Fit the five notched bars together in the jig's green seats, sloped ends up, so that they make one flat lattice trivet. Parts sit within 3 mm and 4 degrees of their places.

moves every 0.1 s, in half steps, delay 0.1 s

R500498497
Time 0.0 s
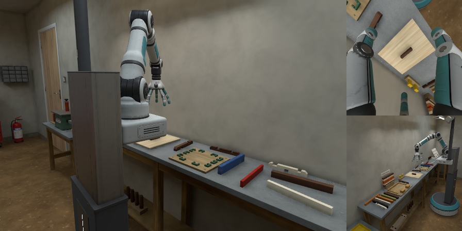C511 R471550606500600500437500578158t500410647i585472647m553573647r447573647l415472647e462444514

B500496500
B501487500
B502474500
B503461500
B503451500
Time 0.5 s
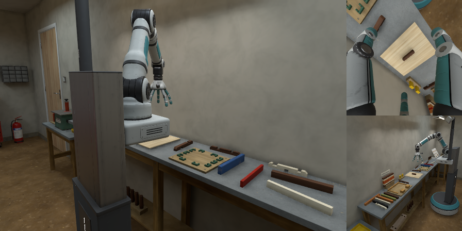C511 R478550599500600500437500578158t500410647i585472647m553573647r447573647l415472647e469443506

B504444500
B504440500
B504440500
B504442500
B503447500
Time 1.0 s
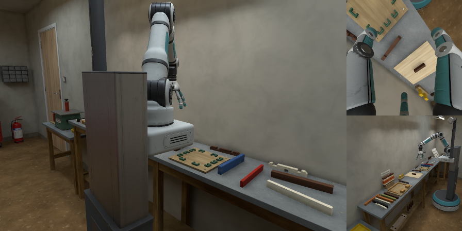C511 R501550575500600500437500578158t500410647i585472647m553573647r447573647l415472647e491444483

B503455500
B502465500
B501477500
B500490500
hold
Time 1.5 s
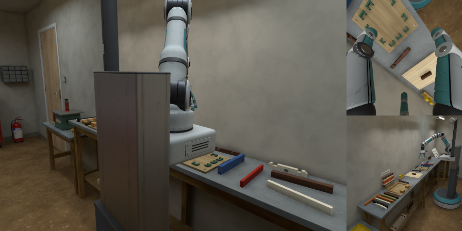C511 R513550562500600500437500578158t500410647i585472647m553573647r447573647l415472647e502444471

hold
hold
hold
hold
hold
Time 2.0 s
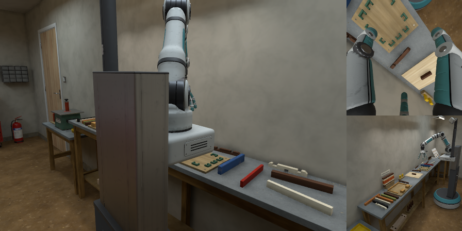C511 R512550563500600500437500578158t500410647i585472647m553573647r447573647l415472647e502444471

hold
hold
Ri501500500l499500500
Ri507498497l493498497
Ri514496493l486496493
Ri518494489l482494489
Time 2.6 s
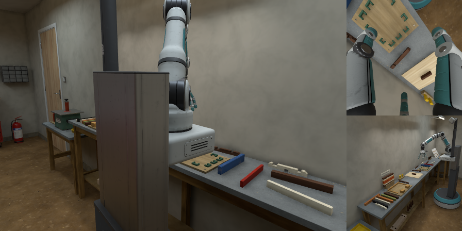C511 R512550563500600500437500578158t500410647i587472646m553573647r447573647l413472646e502444471

hold
Ri512496491l488496491
Ri510497492l490497492
hold
hold
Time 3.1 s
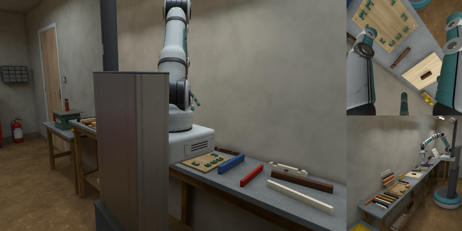C511 R512550563500600500437500578158t500410647i610464632m553573647r447573647l390464632e502444471

R508502496502502501500t500503500i502499498m498498500r502498500l498499498
R518510496502506501500t500506500m496495500r504495500
R530520496502512501500t500509500m495493500r505493500
R540530499503516502500t500510500m494492500r506492500
R546536498507520505500t500509500m494492500r506492500
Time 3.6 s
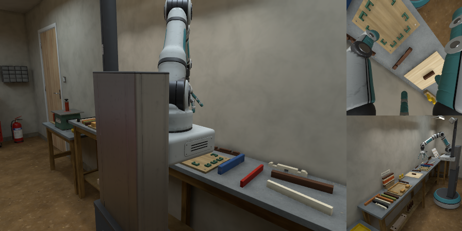C511 R517553563499600501442499582148t500418647i613463629m548566647r452566647l387463629e505445472

R550538499508524503500t500507500m494491500r506491500
R550536499508528503500t500505500m494491500r506491500
R548538498509532504500t500505500m494491500r506491500
R550538496510534503500t500506500m494491500r506491500
R551538497512534501500t500507500m494491500r506491500
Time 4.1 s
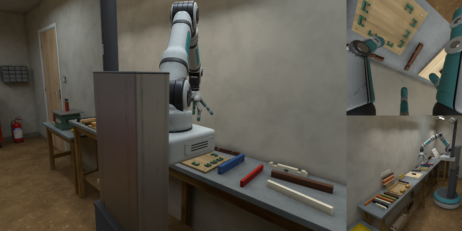C511 R530565563496600509466490594119t500429647i613463629m539553647r461553647l387463629e511447474

R548538498512534501500t500508500m493491500r507491500
R547538499512536501500t500508500m493491500r507491500
R548538498512538501500t500509500m493491500r507491500
R548540498512538501500t500508500m493491500r507491500
R547538499513536499500t500508500m493490500r507490500
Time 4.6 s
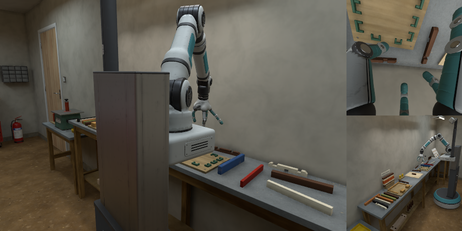C511 R543575564499598519496481598091t500440647i613463629m530541647r470541647l387463629e516450476

R547538499514536498500t500509500m497495500r503495500
R547540499512536496500t500510500m497495500r503495500
R546540498510536497500t500511500m498497500r503497500
R546540501511534495500t500511500
R546540501511532495500t500506500
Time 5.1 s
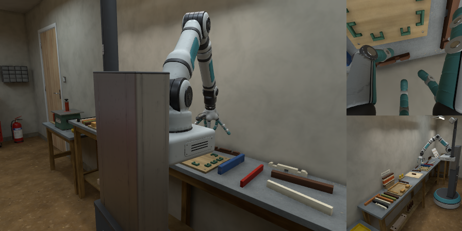C511 R558588565510595529533469589064t500457647i613463629m523531647r477531647l387463629e523456481

R543540501509530494500t500502499m498498499r501498499
R543542501508528496500t500502500m499499500r500499500
R542542503508524496500t500502500
R539540503506520495500
R529534504505516496500
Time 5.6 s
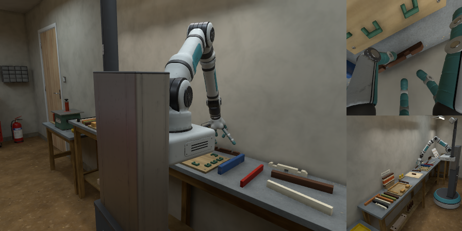C511 R571600566522592532553461575058t500463647i613463629m522530647r478530647l387463629e528465488

R520526502504512498500
R513518502501506498500
R509512501
hold
hold
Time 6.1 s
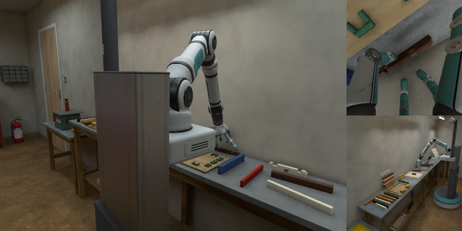C511 R575607568526591531558459571058t500463647i613463629m522530647r478530647l387463629e530470490

hold
R500498497
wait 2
R498496496
R499496494
hold
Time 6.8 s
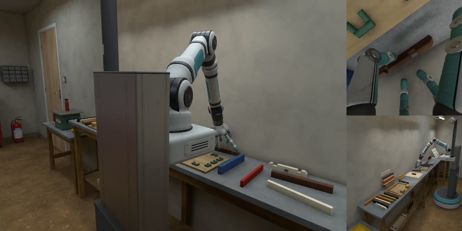C511 R575606567526591531558459571058t500463647i613463629m522530647r478530647l387463629e530470490

hold
hold
R500504500t500504500m497497500r503497500
R502512504t500508500m495494500r505494500
R503522510t500510500m494491500r506491500
R504530512t500511500m493490500r507490500
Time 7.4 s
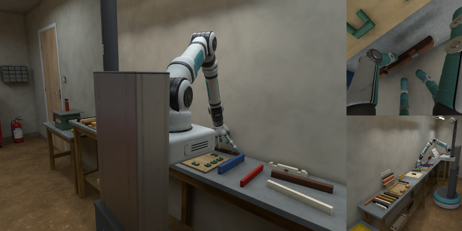C511 R576609568526591531558459571048t500468647i613463629m519526647r481526647l387463629e531473492

R503532510t500511500m493490500r507490500
R507528507t500511499m493490499r507490499
R507518505t500507499m496494499r504494499
R504512501t500505500m499499499r501499499
Rt500503499m498496498r502495498
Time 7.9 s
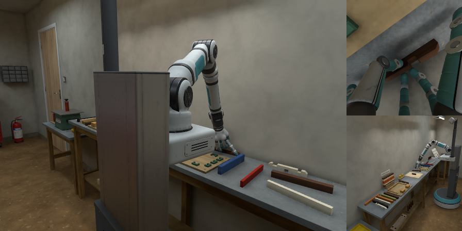C511 R577616571526591531558459571020t500483647i613463629m510515647r490516647l387463629e533479495

R500502497t500513492i496502504m492487492r507487492l504502504
Rt500522485i494502505m488481487r512481487l506502505
Rt500524483i494502505m488481487r512481487l506502505
Rt500524483i494502505m491483488r510483488l506502505
Ri494502505m492483489r509483489l506502505
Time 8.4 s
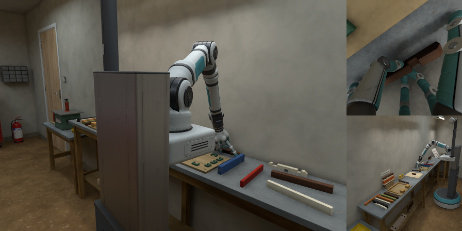C511 R577617571526591531558459571013t500484646i608465633m507512645r493512645l392465633e533479495

Rt500524483i494502505l506502505
Ri494502504r508483489l506502504
R500496497i494502504m493482489l506502504
R496484492502500501500i494502504r508482489l506502504
R492472487i494502504r507482489l506502504
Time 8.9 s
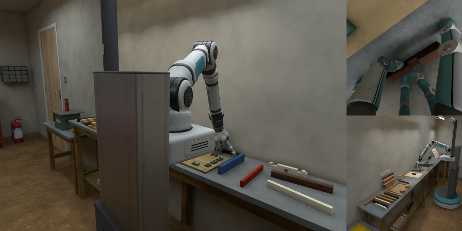C511 R577617571526591531558459571013t500484646i599468640m507512645r493512645l401468640e533479495

R487464484499490502500
R483462478499478502500
R483462478499474502500i499500500m494481489l501500500
R483472478496472502500
R483480478496470502500t500525482r506481488
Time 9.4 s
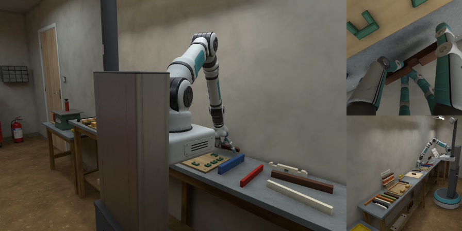C511 R573607567519592534547461579013t500484646i593470644m507512645r493512645l407470644e532469489

R482484480496470502500i498501501m495481488l502501501
R484484481497470500500
R483484478497468500500
R479484475496460502500
R474486471494454501500i498500500m496481489r505481489l502500500
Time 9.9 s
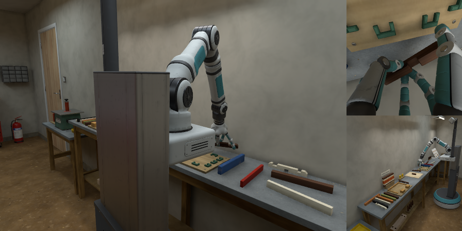C511 R569604562509593535525464590013t500484646i591471644m507512645r493512645l409471644e532465485

R472486467493448500500
R468486465493438500500
R467488464493430500500
R468490465492428497500i500500501m497481489r504481489
R469492468492428497500
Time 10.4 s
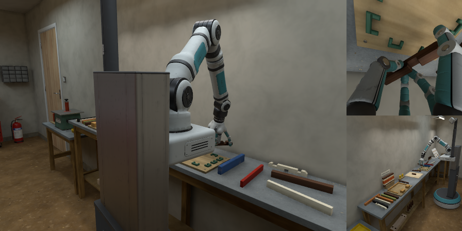C511 R559601553490596528468470590013t500484646i589471645m507512645r493512645l411471645e532461481

R471494472492428497500
R473496473493428495500
R474496474495428494500m498481490r503481490l500500501
R476496478496430492500
R478498479496430492500
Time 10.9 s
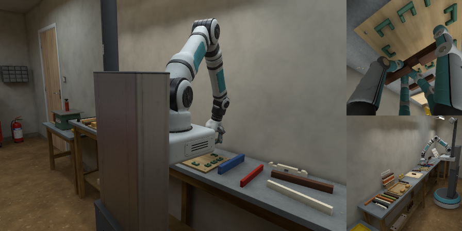C511 R551600545481598511416478549013t500484646i589471646m507512645r493512645l410470645e530460482

R480498480499430492500
R480500483499430492500
R480500483499430492500t500526481i501500499m499480490r502481489
R480502483501430491500
R481504482503430492500
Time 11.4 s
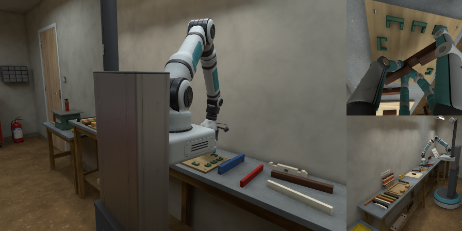C511 R545600541487599497402486485013t500484646i589471645m507512645r493512645l411471645e525459483

R481506482503434492500i499500500m499481490r501481490
R483510486502442494500
R485516487503452495500
R489518487504464498500
R493516490501478498500m500481491r500481491
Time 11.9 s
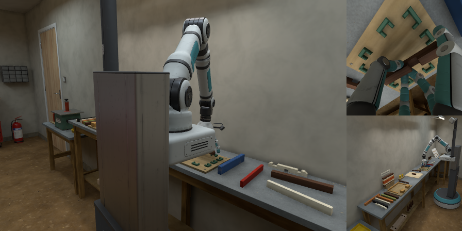C511 R541603537495600495423492437013t500484646i589471645m507512645r493512645l411471645e522459484

R496514495501490498500
hold
hold
R500496497500500500500m501480490r499481490
hold
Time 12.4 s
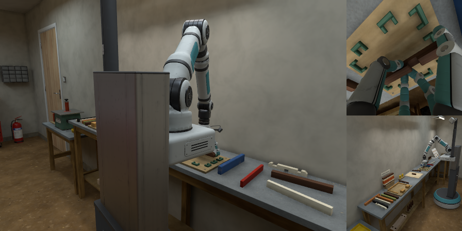C511 R540607536496600495430494429013t500484646i589471645m508512645r492512645l411471645e522460486

R500500497
R500506497500498503500
R500512497502498504500t500527480m502481491r499481491
R501516496
R498518496
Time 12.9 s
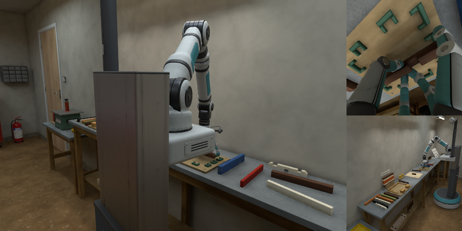C511 R540608537495600495431493428013t500484646i589471645m508512645r492512645l411471645e522461486

R498516499
R500512497
R501512496m503481491r498481491
R500510497
R500508497
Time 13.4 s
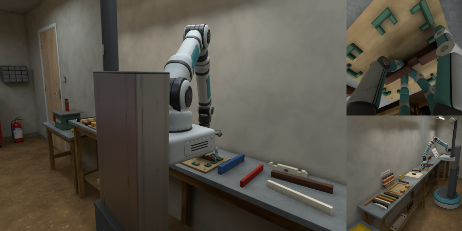C511 R540613536494600496431493428013t500484646i589471645m508512645r492512645l411471645e524464489

R500506497
Rr497481491
hold
hold
R500498497t500517489m499490496r501490496
R500496497t500503498m500498499r500498499
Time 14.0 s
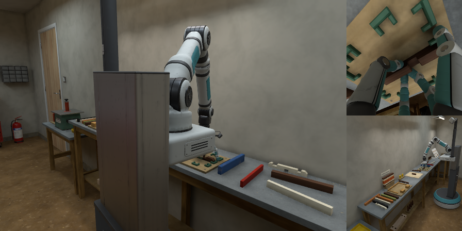C511 R540615536494600496431493428013t500484646i589471645m508512645r492512645l411471645e524465489

Rt500499500m501500500r499500500
R500496497m501500500r499500500
R500494497m501501500r499501500
R500492497t500500499
R501482498t500497499m503503499r497503499
